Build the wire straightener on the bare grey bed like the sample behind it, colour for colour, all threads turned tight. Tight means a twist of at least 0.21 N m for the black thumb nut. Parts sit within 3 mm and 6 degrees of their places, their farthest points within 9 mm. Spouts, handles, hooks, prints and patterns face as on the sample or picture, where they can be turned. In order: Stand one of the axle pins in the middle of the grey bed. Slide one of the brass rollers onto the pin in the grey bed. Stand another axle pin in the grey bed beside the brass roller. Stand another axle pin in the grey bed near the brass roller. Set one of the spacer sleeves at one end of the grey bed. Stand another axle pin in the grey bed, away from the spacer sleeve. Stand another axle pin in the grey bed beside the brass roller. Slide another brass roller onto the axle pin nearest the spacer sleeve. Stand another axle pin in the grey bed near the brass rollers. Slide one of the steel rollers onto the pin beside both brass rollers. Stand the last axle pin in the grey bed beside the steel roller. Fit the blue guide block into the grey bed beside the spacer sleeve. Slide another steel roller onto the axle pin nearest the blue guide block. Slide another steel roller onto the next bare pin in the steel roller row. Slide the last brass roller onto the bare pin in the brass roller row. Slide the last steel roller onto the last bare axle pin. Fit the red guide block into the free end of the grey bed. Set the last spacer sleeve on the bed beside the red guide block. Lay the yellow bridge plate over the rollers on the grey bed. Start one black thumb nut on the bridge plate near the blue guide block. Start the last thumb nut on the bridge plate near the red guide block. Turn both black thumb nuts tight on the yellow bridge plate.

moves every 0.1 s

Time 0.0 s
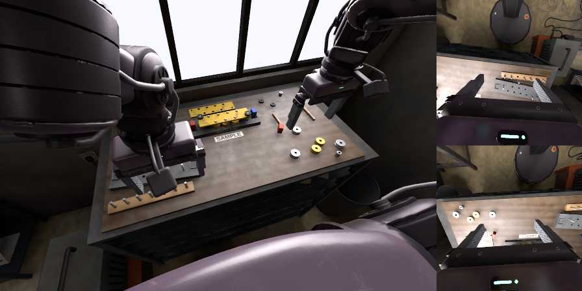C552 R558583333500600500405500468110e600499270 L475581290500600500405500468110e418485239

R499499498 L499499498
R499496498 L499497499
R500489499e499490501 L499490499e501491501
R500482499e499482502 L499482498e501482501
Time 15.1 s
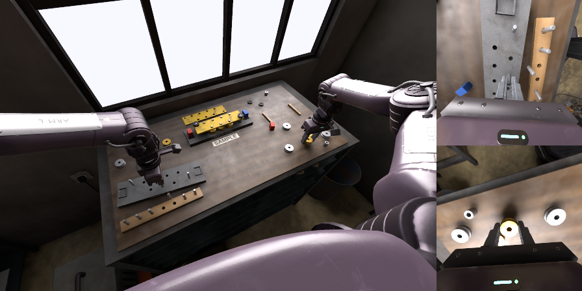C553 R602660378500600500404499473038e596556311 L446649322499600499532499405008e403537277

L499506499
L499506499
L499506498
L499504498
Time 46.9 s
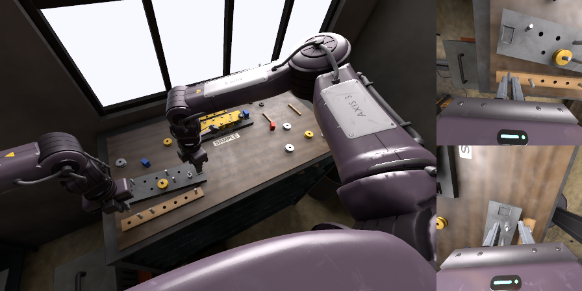C552 R480642335502600501562500422047e546542327 L424644299500600499589500545008e378546250

R542499517502501498500 L507498544501498500500
R541499516502501498500 L506499542
R538499514502500497500 L505500539500499500500
R535500513 L505502535500498500500e523500528
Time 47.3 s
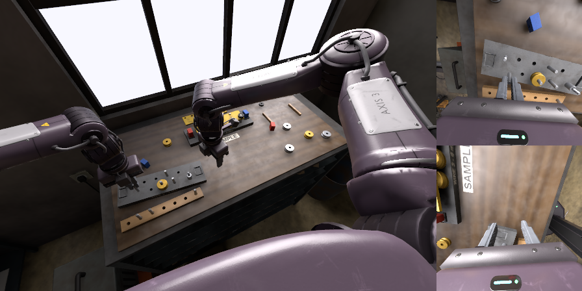C553 R497642342505600504562500421052e559541325 L426644318500600499588500547008e386546263

R526501510501500498500 L504503527
R518501506 L502504517
R508500502e503496499 L500503507
Re498496500
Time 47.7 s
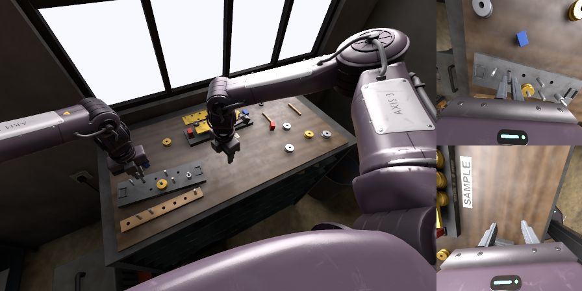C553 R505642345506600505562500421052e565540324 L427646326500600499588500548008e391546268

hold
R500499499
hold
hold
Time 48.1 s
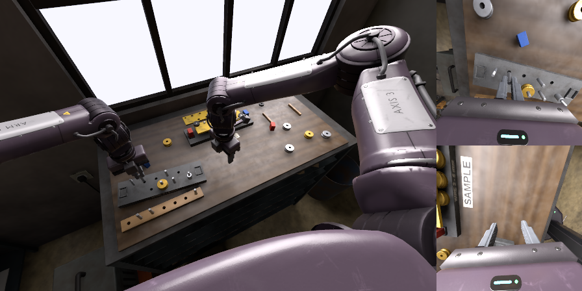C552 R505642346507600505562500421052e565539324 L427646327500600500588500548008e391547269

L500503498
L500506498
L500507498
L500506499
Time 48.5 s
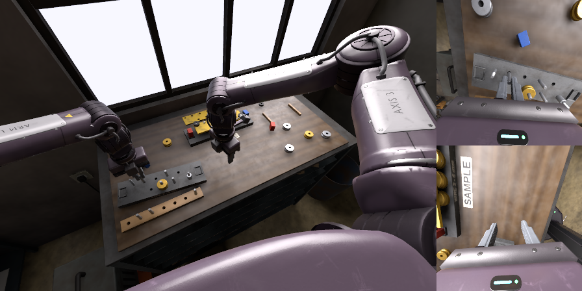C553 R505642346507600505562500421052e565539324 L427648326500600499588500548008e391548269

L500506499
L500507499
L500506499
L501504498
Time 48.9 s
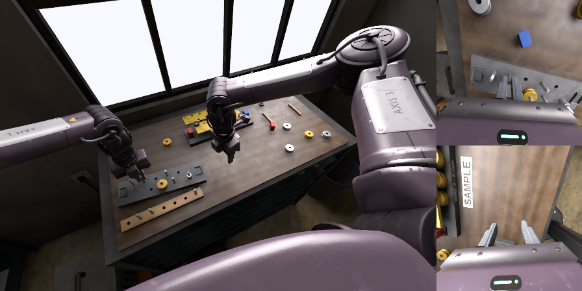C553 R505642346507600505562500421052e564539324 L426651326500600500588500548008e391549269

L501502498
hold
hold
L500500499500500500512
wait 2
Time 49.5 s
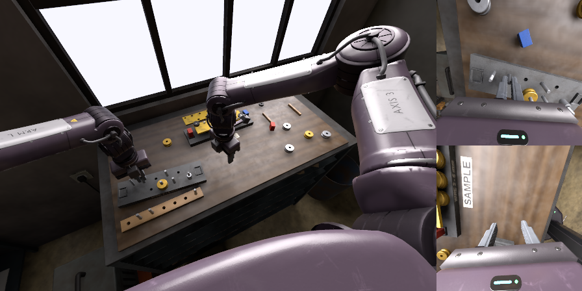C552 R505642346507600505562500421052e564540324 L427652326500600500588500548008e392550270

hold
hold
hold
R506499501501500500500 L500494499
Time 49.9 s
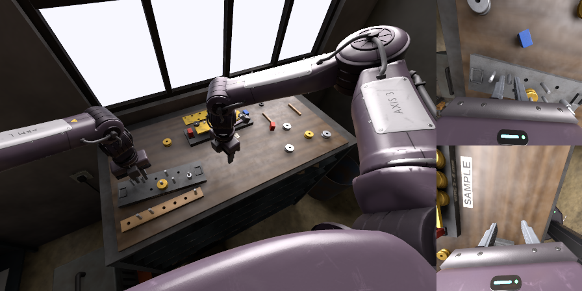C553 R505642346507600505562500421052e565539324 L427652326500600500588500548020e392550269

R517500505501500499500 L500486499
R530500511501499498500 L503482495500499501503
R541501517502499498500 L507485488500498501500
R547502519503499498500 L510490481500498500500
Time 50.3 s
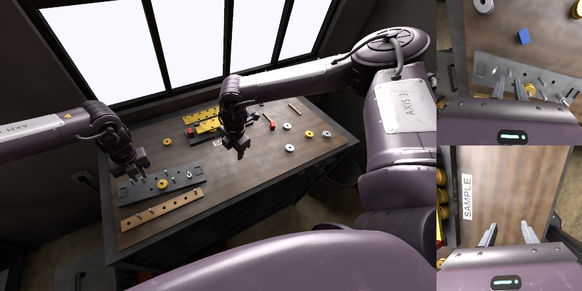C553 R515643350508599507563500422052e573539322 L428647325499600500587501549020e390547268

R548503519503498497500 L513495475500497500500
R547503519502498497500 L515498471500497500500
R547504519502498497500e524508490 L515499470500497500500
R546505520503498497500e522509490 L514500470500496500500
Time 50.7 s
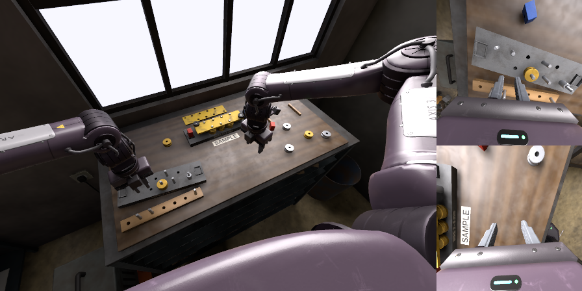C552 R538645360512599511565500424052e585541317 L434645313499600500585501553023e386547264

R547506520503499497500e522513489 L515500470500496500500
R547505519502499497500 L514501472500497499500
R547505519502498497500 L512502476500498499500
R546505519503498498500e515510490 L508503482500498500500
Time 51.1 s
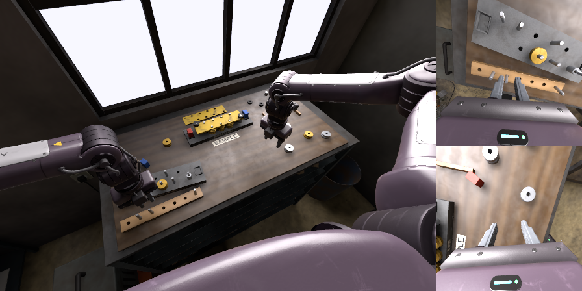C552 R557647368516598514566500425052e594546312 L439645302500600500582500557023e384549261

R547505519503498497500 L505505488e501500502
R547505519503498497500e510510493 L503504492e503501503
R546504519503499497500e508511493 Le500501501
R546504519503499497500
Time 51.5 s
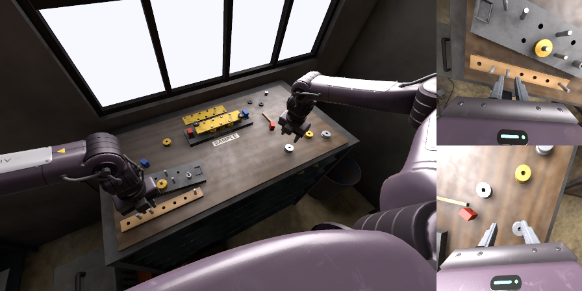C552 R578650377519597518569500427052e600550308 L441647298499600500582500558023e384549262

R546502519503498498500
R545502518503498498500
R544502518503498497500 L500500498500499500500
R537504516
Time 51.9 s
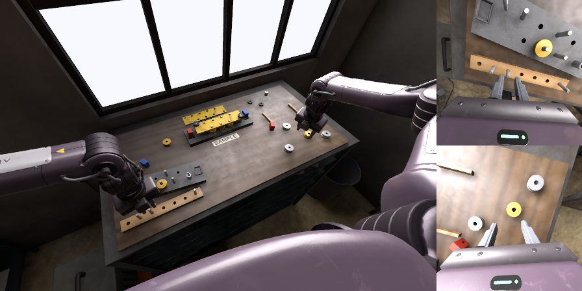C552 R601652387522595523571500429052e601552307 L441647298500600500581500558023e384549262

R524507510502499498500 L499500499
R512506505
hold
R500498499
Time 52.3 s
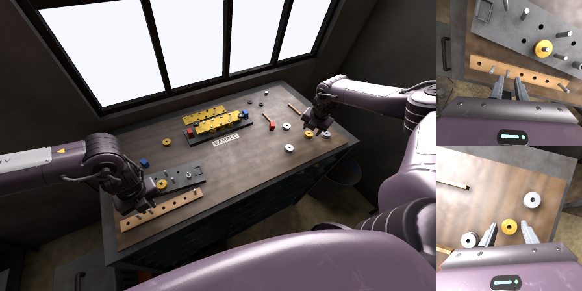C553 R609655391524594524571500430052e600554308 L441647298499600500581500559023e384549261

R500498498
hold
hold
hold
R498498498
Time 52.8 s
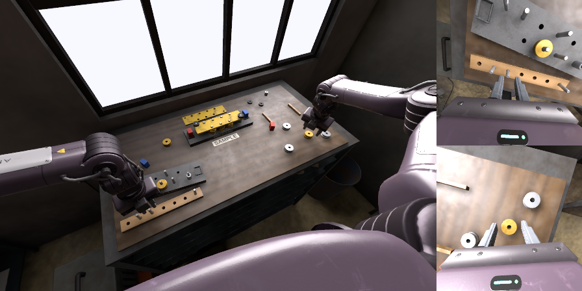C553 R609655391524594524571500430052e600554308 L441647298499600500581500559023e384549261

R497498498
hold
hold
hold
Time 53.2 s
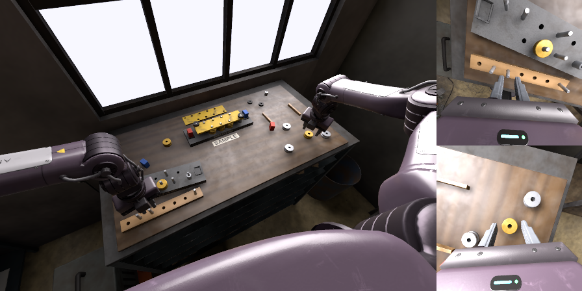C552 R608655391524594524571500430052e600554308 L441647298499600500581500559023e384549262

R499509498 L497509499
R498518498 L495517499
R498515498 L496515499
R498508498 L499509499
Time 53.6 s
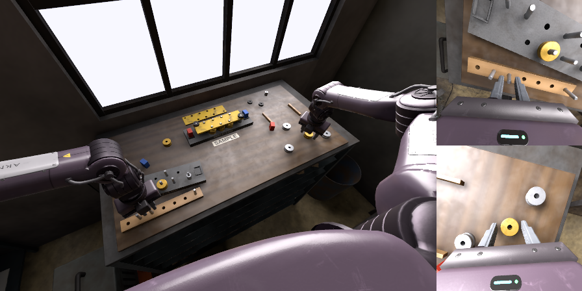C553 R608661390524594524571500430052e598556309 L440653298500600500581500559023e384552261

R500503498 L500504498
hold
hold
R499498498500500500460 L499499499500500500477
